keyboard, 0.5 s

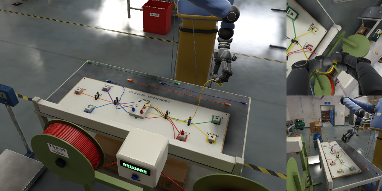R 391 795 1045, -14 73 -67, 28 -62 -73, 0, tips 0 -14 161, 15 -1 157, -15 17 162. Base. Camera 1184, 0 64 76, 100 0 0

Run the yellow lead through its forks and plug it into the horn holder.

> d8 w14
